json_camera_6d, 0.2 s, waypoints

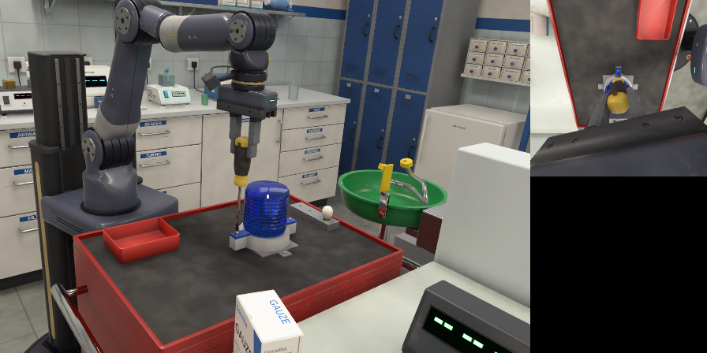R -43 -54 904, -8 94 34, -82 -25 51, 31. Camera 1358, 7 -94 -33
{"arm": {"position": [-0.043, -0.054, 0.904], "rotation": [-0.564, 0.234, -0.792, -0.822, -0.254, 0.510], "gripper": 0.031}}

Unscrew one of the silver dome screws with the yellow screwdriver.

{"arm": {"position": [-0.041, -0.054, 0.903], "rotation": [-0.886, 0.086, -0.456, -0.457, -0.332, 0.825], "gripper": 0.022}}
